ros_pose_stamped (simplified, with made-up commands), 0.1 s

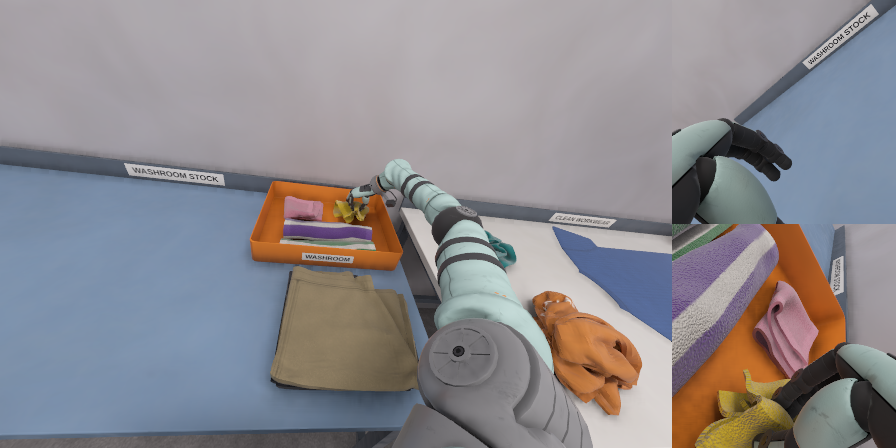R 554 -652 878, 17 -22 -96, 82 57 1, 14, tips 12 23 105, 18 47 106, 4 51 106. L 491 196 1003, 26 -4 -97, -95 17 -26, 54, tips 13 -6 104, 18 -73 105, 3 -73 105. Base. Head -46 29. Camera 168 -67 1310, 50 -63 -60, -70 -70 15
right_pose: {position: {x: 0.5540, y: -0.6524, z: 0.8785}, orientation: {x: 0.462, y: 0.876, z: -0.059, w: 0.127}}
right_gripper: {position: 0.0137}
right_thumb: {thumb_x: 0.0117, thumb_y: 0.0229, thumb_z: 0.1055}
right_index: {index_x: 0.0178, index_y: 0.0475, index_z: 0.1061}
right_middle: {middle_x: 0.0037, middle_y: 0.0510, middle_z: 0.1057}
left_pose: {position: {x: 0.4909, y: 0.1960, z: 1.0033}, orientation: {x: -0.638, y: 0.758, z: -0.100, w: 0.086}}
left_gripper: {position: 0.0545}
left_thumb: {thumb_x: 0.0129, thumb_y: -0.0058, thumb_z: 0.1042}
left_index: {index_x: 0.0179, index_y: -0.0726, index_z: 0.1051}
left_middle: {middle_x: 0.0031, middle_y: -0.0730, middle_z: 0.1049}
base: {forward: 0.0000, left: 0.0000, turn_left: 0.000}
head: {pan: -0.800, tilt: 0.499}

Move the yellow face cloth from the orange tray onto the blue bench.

right_pose: {position: {x: 0.5576, y: -0.6545, z: 0.8882}, orientation: {x: 0.478, y: 0.867, z: -0.058, w: 0.131}}
right_gripper: {position: 0.0000}
right_thumb: {thumb_x: 0.0126, thumb_y: 0.0288, thumb_z: 0.1044}
right_index: {index_x: 0.0177, index_y: 0.0445, index_z: 0.1051}
right_middle: {middle_x: 0.0037, middle_y: 0.0491, middle_z: 0.1050}
left_pose: {position: {x: 0.4911, y: 0.1960, z: 1.0029}, orientation: {x: -0.638, y: 0.758, z: -0.100, w: 0.085}}
left_thumb: {thumb_x: 0.0129, thumb_y: -0.0063, thumb_z: 0.1041}
left_index: {index_x: 0.0178, index_y: -0.0722, index_z: 0.1051}
left_middle: {middle_x: 0.0032, middle_y: -0.0726, middle_z: 0.1048}
head: {pan: -0.799, tilt: 0.500}
